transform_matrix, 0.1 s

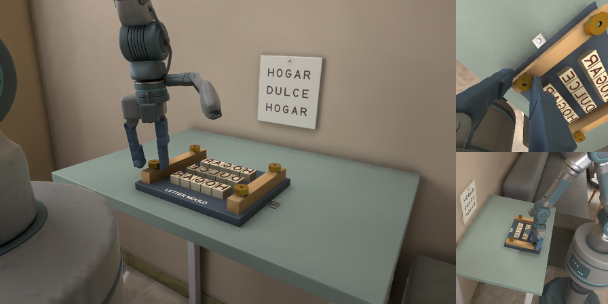R 335 -230 57, -1 -7 -100, -23 -97 7, 34. Base. Camera -348 -220 311, 92 -22 -32, -22 -97 2
matrix: 0.973 -0.231 -0.012 0.335 -0.231 -0.970 -0.069 -0.230 0.004 0.070 -0.998 0.057; gripper: 0.034
base: 0.000 0.000 0.000

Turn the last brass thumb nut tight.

matrix: 0.993 -0.121 -0.006 0.336 -0.121 -0.990 -0.069 -0.230 0.003 0.069 -0.998 0.057; gripper: 0.041
